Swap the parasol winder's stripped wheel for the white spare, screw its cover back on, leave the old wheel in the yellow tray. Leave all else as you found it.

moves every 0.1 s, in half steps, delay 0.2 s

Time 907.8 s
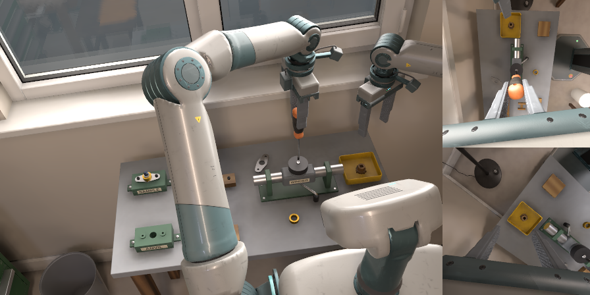C548 R582746473500600500418500443077e651677422 L526715454500600500525500403031e464626398

L495516496
hold
L497506498500506500500
L498502499499544502500
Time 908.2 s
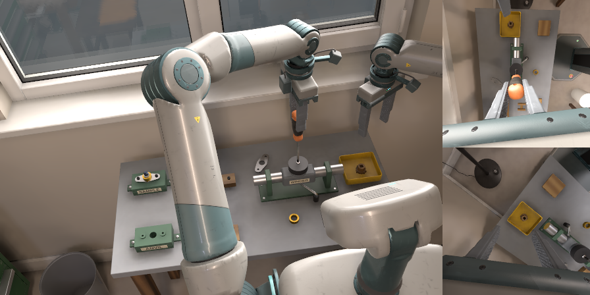C548 R582746473500600500418500443077e651677422 L525718454500600500525500403031e464627399

L500502500499586502500e484534525
L500502500499616502500
L498502499500628500500e472548531
L498502499500632500500
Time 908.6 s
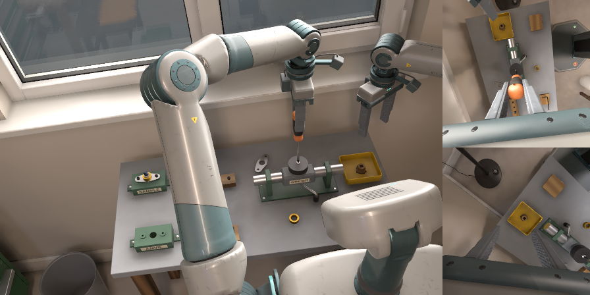C548 R582746473500600500418500443077e651677422 L526718454500600500495500400031e462629401

L498502499500634500500e473552533
L498502499500634500500
L498502499500634500500e482550531
L498502499500634500500
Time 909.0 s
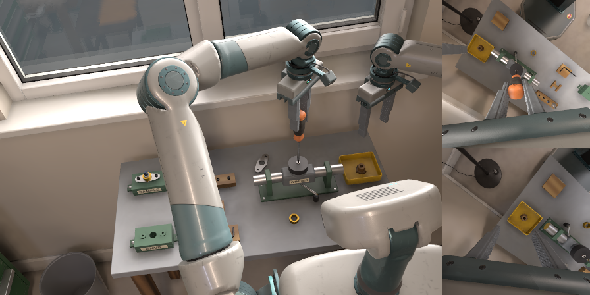C548 R582746473500600500418500443077e651677422 L526718454500600500421500439031e456639406

L498502499500634500500e490546527
L498502499500636500500
L498502499500636500500e495542524
L500502500500634500500
